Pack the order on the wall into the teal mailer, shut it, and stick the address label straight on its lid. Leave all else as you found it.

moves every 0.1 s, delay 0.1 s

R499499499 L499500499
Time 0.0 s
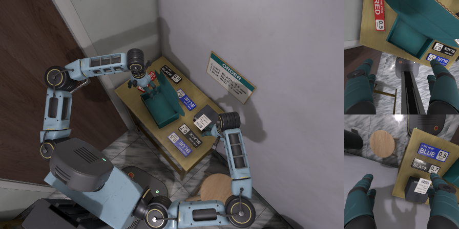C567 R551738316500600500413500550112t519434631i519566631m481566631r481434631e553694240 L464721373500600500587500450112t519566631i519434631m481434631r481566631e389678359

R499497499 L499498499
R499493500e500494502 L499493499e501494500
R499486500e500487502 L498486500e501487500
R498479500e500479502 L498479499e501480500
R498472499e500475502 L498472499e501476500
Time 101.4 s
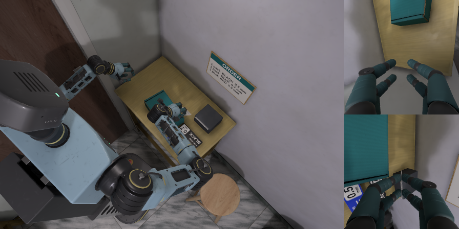C567 R504752359552577538562436546000t518493630i519506631m481507630r481494630e514699276 L440744409549582530431558456022t519519631i519481631m481481631r481519631e356713343

R438504522500504500500
R451503517500503501500
R466502511
R482501505501501500500
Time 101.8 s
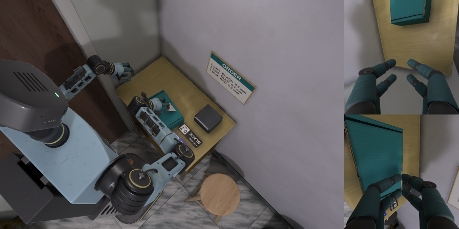C567 R485754366553577535564436543000t518493630i519506631m481507630r481494630e501702287 L440744409549581530431558456022t519519631i519481631m481481631r481519631e356713343

R493500501501501500500
hold
hold
hold
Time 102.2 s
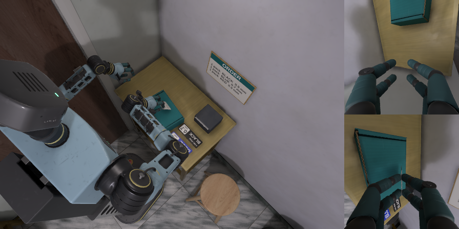C567 R482754367554577535565436542000t518493630i519506631m481507630r481494630e499703288 L440744409549581530431558457022t519519631i519481631m481481631r481519631e356713343

hold
hold
hold
R501500498
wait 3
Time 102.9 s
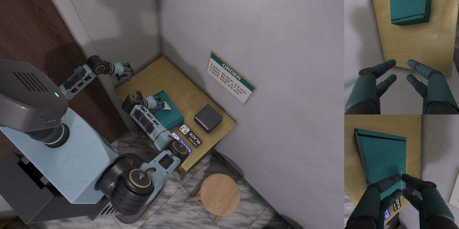C567 R482754367554577535565436542000t518493630i519506631m481507630r481494630e499703288 L440744409549581530431558457022t519519631i519481631m481481631r481519631e356713343

R500503499502499497500 L507500496499500502500
R500508500504499493500t500501500i500497499m500496499r500501500 L515502493498500503500
R500514500506499491500m500497499 L530505487496500506500
R500518499507499490500 L543508482494499509500
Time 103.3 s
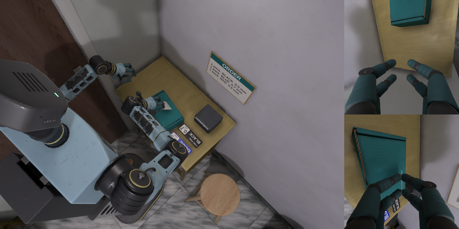C567 R482756368558572538560431540000t518493630i519507631m481507630r481493630e498703288 L444745408547584529429555455022t519519631i519481631m481481631r481519631e360714345

R497520496506500491500i500498499m500498499 L554510478493499511500
R494520494505500493500 L560511475493500512500
R492518493503500495500t500500499r500501500 L562511474493500512500
R493515494502500497500 L562511473492500512500
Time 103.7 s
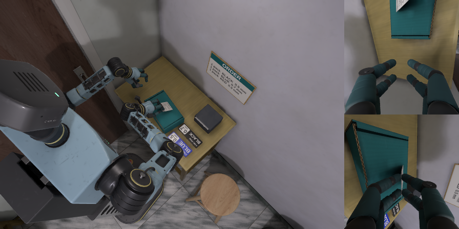C567 R481763367564565542554424536000t518493630i519507631m481507630r481493630e493706288 L462750400535591522423541451022t519519631i519481631m481481631r481519631e378716350

R495512496 L561511473492500512500
R497509497t500501500 L561512473492500512500
R499506498r500501499 L559514471492500512500
L556516468492500512500
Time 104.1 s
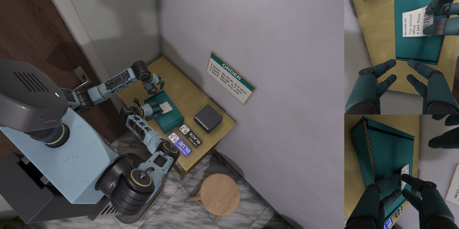C567 R480766366565563542553423535000t518492630i519507631m481507630r481493631e491707288 L482754391521597513419525447022t519519631i519481631m481481631r481519631e401711352

L548521464492500512500
L539526463493500511500
L524529469494500508500
L511530478496500505500
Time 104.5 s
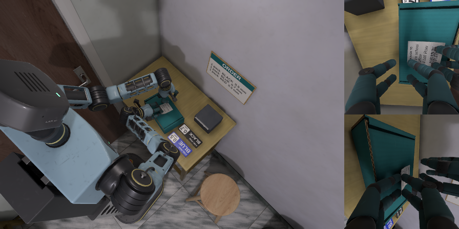C567 R480767366565563542553423535000t518492630i519507631m481507630r481493630e491707288 L496763380507600505416509446022t519519631i519481631m481481631r481519631e420702350

L502526488
L498520494
L498511498
Ri500499500m500499500
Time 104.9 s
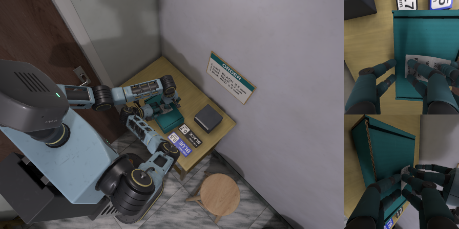C567 R480767366565563542553423535000t518492630i519507631m481507630r481493630e491707288 L496770377505600504416506446022t519519631i519481631m481481631r481519631e422700349

Rt500501500r500501500 L499503500
Rt500499500i500501500m500501500r500499500
Rt500496500i500503500m500503500r500497500 Lt500501501
Rt500494500i500505500m500506500r500494500 Lr500501501
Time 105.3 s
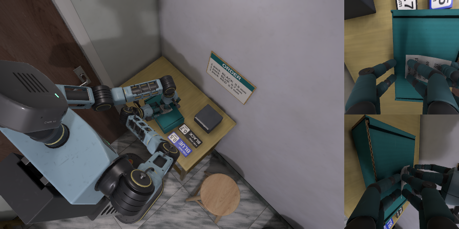C567 R480767366565563542553423535000t518491630i519508631m481508630r481492630e491707288 L496770377505600504416506446021t519519630i519481631m481481631r481518630e423700349

Rt500492500i500508500m500507500r500491500 Lr500502501
Rt500492500m500506500r500491500
Rt500494500r500493500
Rt500496500r500495500
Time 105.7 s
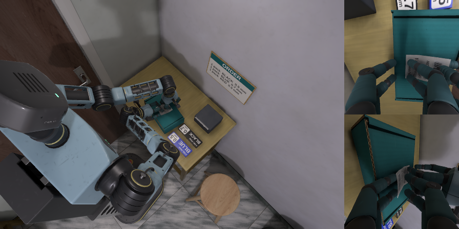C567 R480767366565563542553423535017t518482631i519515631m481514631r481483631e491707288 L496770377505600503416506446022t519519631i519481631m481481631r481519631e423700349

Ri500499500m500499500r500498500
R498499498500500501500t500502500i500496499m500497500r500503500e502498502
R497499497r500505499 Lr500502501
R496499497499500502500
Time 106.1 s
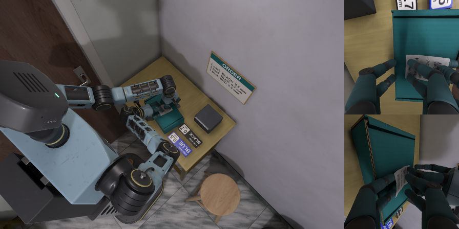C567 R480767366564564542553423535015t518482631i519513630m481513631r481483631e492706288 L496770377505600503416506446022t519519631i519481631m481481631r481519631e423700349

R496499497t500502499
R496498497499500502500i500498500m500499500r500502500
R495498497t500502500
R495498497499500502500 Lr500501501
